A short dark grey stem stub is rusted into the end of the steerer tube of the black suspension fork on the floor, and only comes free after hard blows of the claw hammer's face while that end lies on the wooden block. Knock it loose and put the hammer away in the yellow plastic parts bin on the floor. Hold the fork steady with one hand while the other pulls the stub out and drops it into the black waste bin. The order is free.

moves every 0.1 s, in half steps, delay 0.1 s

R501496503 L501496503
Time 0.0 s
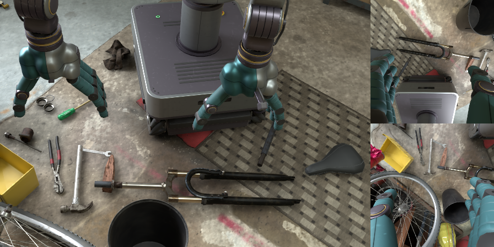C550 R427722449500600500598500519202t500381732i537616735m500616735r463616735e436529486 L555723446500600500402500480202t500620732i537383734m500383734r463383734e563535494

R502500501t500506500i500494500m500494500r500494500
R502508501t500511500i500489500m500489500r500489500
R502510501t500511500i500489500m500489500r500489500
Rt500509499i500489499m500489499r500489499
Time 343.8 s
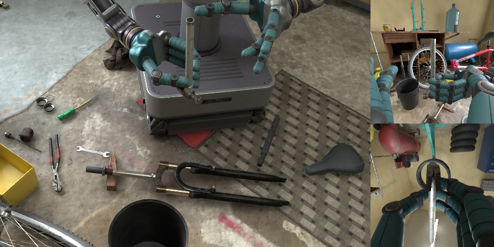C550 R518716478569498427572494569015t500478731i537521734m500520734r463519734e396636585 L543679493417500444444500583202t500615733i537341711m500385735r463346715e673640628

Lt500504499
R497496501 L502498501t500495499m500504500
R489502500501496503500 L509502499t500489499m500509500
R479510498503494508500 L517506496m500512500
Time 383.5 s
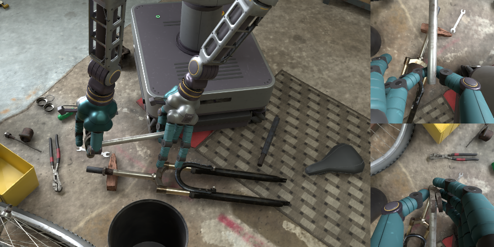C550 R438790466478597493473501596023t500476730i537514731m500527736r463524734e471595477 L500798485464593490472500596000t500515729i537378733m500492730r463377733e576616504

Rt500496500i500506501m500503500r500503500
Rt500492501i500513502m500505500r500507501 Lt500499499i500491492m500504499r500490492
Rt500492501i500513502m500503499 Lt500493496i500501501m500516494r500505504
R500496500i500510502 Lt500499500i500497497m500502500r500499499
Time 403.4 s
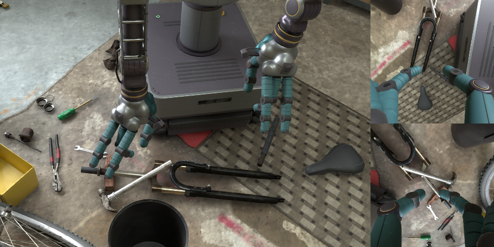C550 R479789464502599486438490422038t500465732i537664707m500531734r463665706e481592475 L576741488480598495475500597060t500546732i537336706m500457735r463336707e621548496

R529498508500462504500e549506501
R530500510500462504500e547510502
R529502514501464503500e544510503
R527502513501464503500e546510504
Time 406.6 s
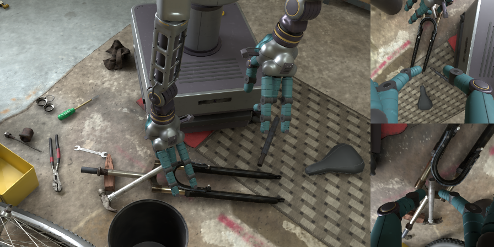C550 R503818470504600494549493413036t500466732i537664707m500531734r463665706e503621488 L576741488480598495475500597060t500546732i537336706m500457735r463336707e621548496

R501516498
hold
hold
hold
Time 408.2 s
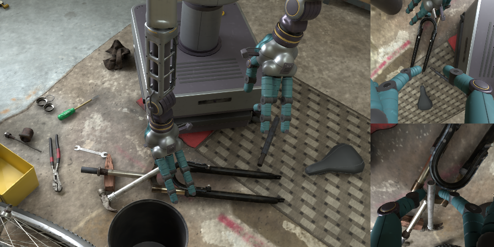C550 R502827469504600493548492413036t500466732i537664707m500531734r463665706e496630493 L576741488480598495475500597060t500546732i537336706m500457735r463336707e621548496

hold
Rt500503500m500498500
Rt500505500m500495500
Rt500505500
Rt500505500m500495500
Rt500505500m500495500
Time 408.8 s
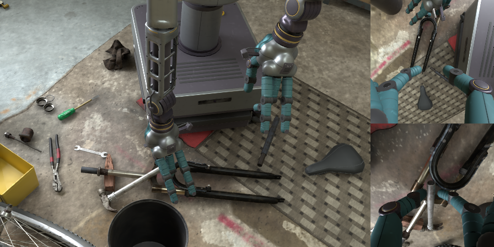C550 R502827469504600493548492413029t500470732i537664707m500527734r463665706e496630493 L576741488480598495475500597060t500546732i537336706m500457735r463336707e621548496

Rt500500499m500495500
Rt500499500m500495500
Rm500495500
Rm500495500
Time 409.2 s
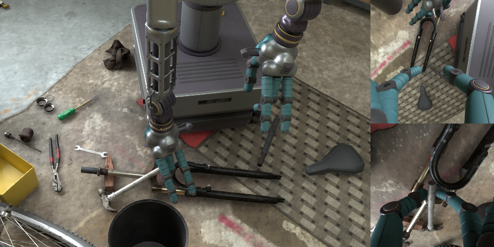C550 R502827469504600493548492413021t500471732i537664707m500521735r463665706e496630493 L576741488480598495475500597060t500546732i537336706m500457735r463336707e621548496

Rt500501500m500499500
Rt500508497i500496504m500490495r500495504
Rt500515495i500490508m500480491r500490508
Rt500520492i500490508m500473487r500490508
Ri500490508r500490508
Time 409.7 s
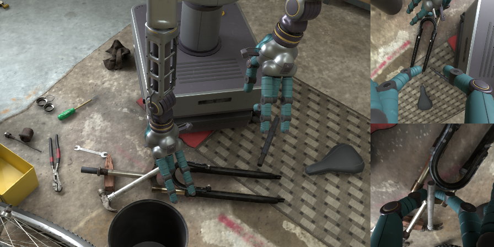C550 R502827469504600493548492413016t500473731i537658712m500518734r463658711e496630493 L576741488480598495475500597060t500546732i537336706m500457735r463336707e621548496

Ri500490507m500473488r500490507
Ri500490507r500490507
Ri500489507r500489507
Ri500489507r500489507
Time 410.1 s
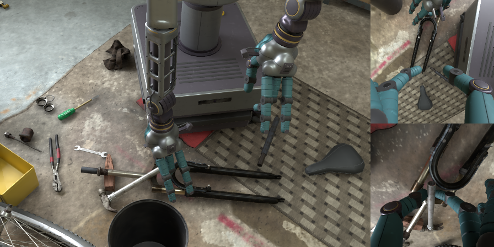C550 R502827469504600493548492413015t500474731i537646721m500518733r463646720e496630493 L576741488480598495475500597060t500546732i537336706m500457735r463336707e621548496

Rt500509497i500497502m500486495r500497502
Rt500501500i500506496m500499500r500506496
Rt500499500i500508495m500501500
Rt500498500m500501500
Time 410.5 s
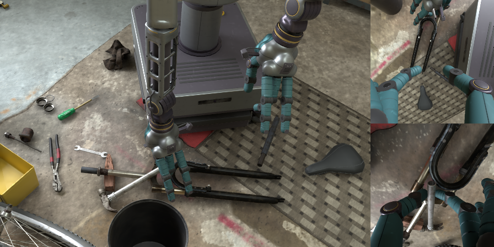C550 R502827469504600493548492413018t500473732i537643723m500519734r463643722e496630493 L576741488480598495475500597060t500546732i537336706m500457735r463336707e621548496

Rt500498499m500501499
Rt500498499m500502499
Rt500497499m500502499
Rt500498500
Rt500499500i500505496m500504500r500505497
R499492502t500501501i500511492m500504501r500511492
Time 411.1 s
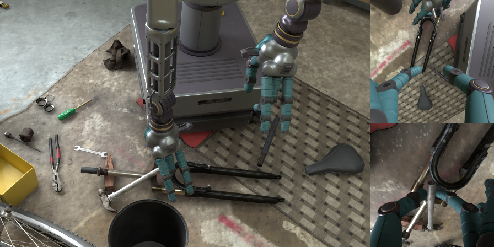C550 R502827469504600493548492413024t500469731i537647720m500522733r463647719e496630493 L576741488480598495475500597060t500546732i537336706m500457735r463336707e621548496

R499490502t500502501i500517487m500498501r500516488
Rt500503501m500497501
Rt500504500
Rt500504500m500495500r500502498
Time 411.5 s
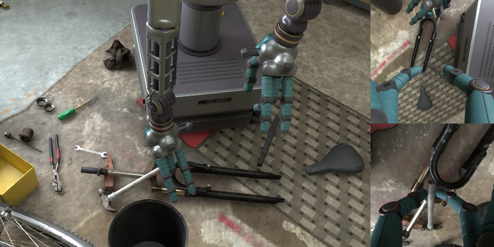C550 R502826469504600493548491413023t500471732i537663708m500522734r463663708e497629492 L576741488480598495475500597060t500546732i537336706m500457735r463336707e621548496

Rt500500501m500495500
Rt500500501m500499500
Rt500507498i500498502m500490496r500496503
Rt500515494i500493506m500480491r500490508
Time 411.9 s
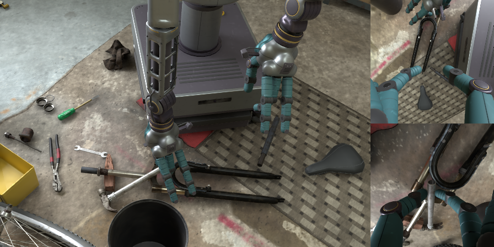C550 R502826469504600493548492413020t500472733i537664707m500520735r463664707e497629492 L576741488480598495475500597060t500546732i537336706m500457735r463336707e621548496

Rt500520492i500489509m500473487r500490508
Ri500489509r500490508
Rt500519493i500490508m500472488r500490507
Ri500490507r500489507
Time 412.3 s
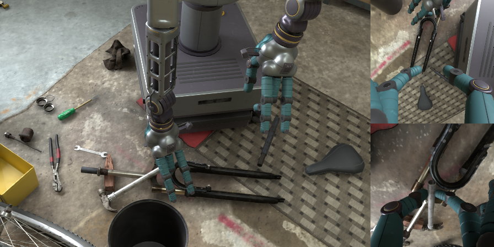C550 R502826469504600493548492413016t500474731i537653716m500519734r463652716e496630492 L576741488480598495475500597060t500546732i537336706m500457735r463336707e621548496

Ri500489507r500489507
Ri500491506r500489507
Ri500490506r500489506
R500492500i500490506r500489506 L504496502
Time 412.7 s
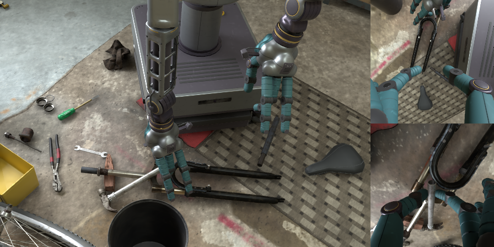C550 R502826469504600493548492413016t500475731i537641724m500519734r463639725e497630492 L576741488480598495475500597060t500546732i537336706m500457735r463336707e621548496

R494474498i500493504r500489506 L522494509501498498500
R487454495502500501500i500495502r500491505 L547492517
R480436492503496503500 L572492525502500496500
R473430493505494504500i500497501 L589492530502500496500
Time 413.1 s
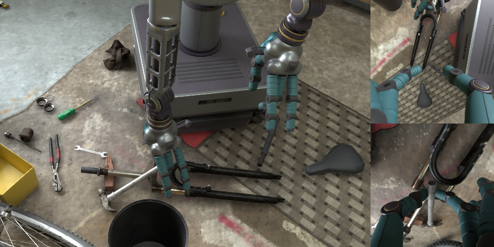C550 R500821468504600492548491413016t500475732i537632729m500519734r463626731e499625490 L582740490481598495474500597060t500546732i537336706m500457735r463336707e623546497

R467430497507490503500i500495502 L597490533502500496500
R461432501509488504500i500494502r500499500 L602490535502500494500
R455438503509484504500 L602490535500500494500
R452442506507480503500 L602490535500498494500
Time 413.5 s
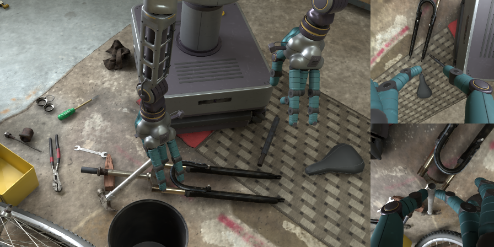C550 R493807467502600496555495416016t500474732i537626731m500519734r463624732e497611482 L601739497484599496475500597060t500546732i537336706m500457735r463336707e636544502

R445450508507476505500 L603488534502498494500
R447454508505474504500 L599488532502500494500
R448460505504474502500 L597490531503500493500
R449464503502474501500e450474490 L592492533
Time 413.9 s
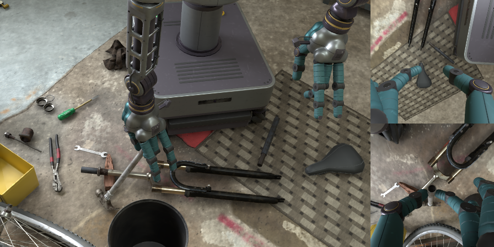C550 R482798468500600499568499427016t500474732i537625732m500519734r463624732e490601477 L622737503487599496475500597060t500546732i537336706m500457735r463336707e648541510

R454470503502476501500e453478494 L582490527502498494500
R461474501502480501500e465484496 L572492525502498494500
R468478500502484501500e468488498 L553492518
R478484500499488502500e475492498 L540494512500500496500
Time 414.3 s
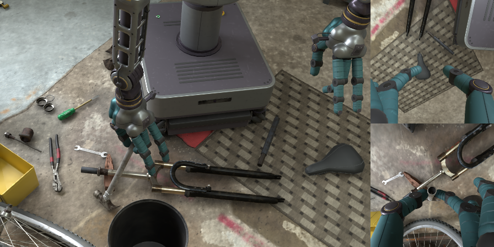C550 R473793468501600500580499439016t500475732i537625732m500519734r463624732e483596476 L638736509490599498474500597060t500546732i537336706m500457735r463336707e656538516

R488490504499494502500e483498499 L522496509
Re496502500
hold
hold
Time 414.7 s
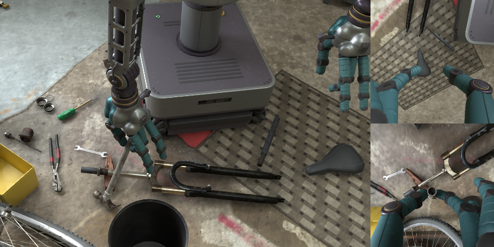C550 R471792468500600500582500443016t500475732i537625732m500519734r463624732e480594475 L643736510491600497474500597060t500546732i537336706m500457735r463336707e659538518

hold
R504498506503500499500
R500494496505500498500
R485486479
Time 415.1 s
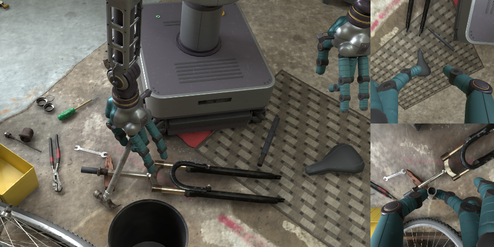C550 R471792469500600502582501443016t500475732i537625732m500519734r463624732e477594476 L643736510492600497474500597060t500546732i537336706m500457735r463336707e658538518

R479480468502500496500
R485482474502500494500e354518550
R478484474506502492500e363532561
R471480460506502490500 L500496500
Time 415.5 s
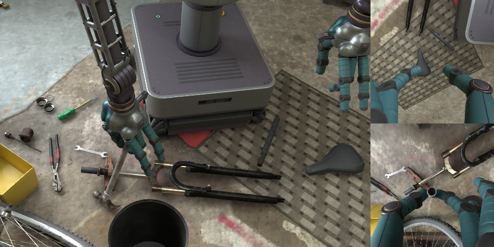C550 R469789465501600505582502443016t500475732i537625732m500519734r463624732e451594482 L643736510492600497474500597060t500546732i537336706m500457735r463336707e658538518

R462476450509502489500
R459480447512502487500
R457482446512502487500
R459486447511502489500
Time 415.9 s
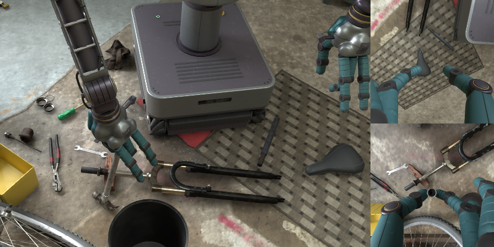C550 R462785455508599515582501443015t500475732i537625732m500519734r463624732e432601492 L643736510492600497474500597060t500546732i537336706m500457735r463336707e658538518

R461486447508502490500
R464484451507502492500
R467476459507502494500
R479460468506502496500
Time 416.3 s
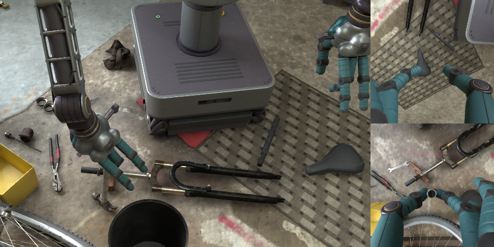C550 R455781446516596523582500443015t500475732i537625732m500519734r463624732e432612498 L643736510492600497474500597060t500546732i537336706m500457735r463336707e658538518

R486444477503502499500
R491432485502500501500
R494428493
R497430497e471454492 L499498502
